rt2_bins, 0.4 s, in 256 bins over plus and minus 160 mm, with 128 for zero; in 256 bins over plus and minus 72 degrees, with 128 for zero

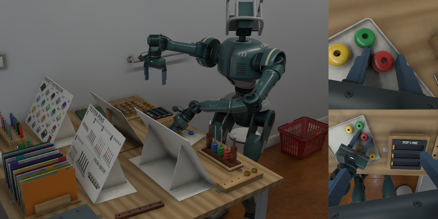R 544 -202 306, -1 0 -100, 0 -100 0, 110. L 541 -119 20, 52 -48 -70, -67 -74 1, 40. Base. Camera 2068 1184 994, -70 -61 -38, -65 76 -1

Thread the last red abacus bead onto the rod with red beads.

0 128 128 128 128 128 128 0 127 128 128 128 128 128 200 128 128 128
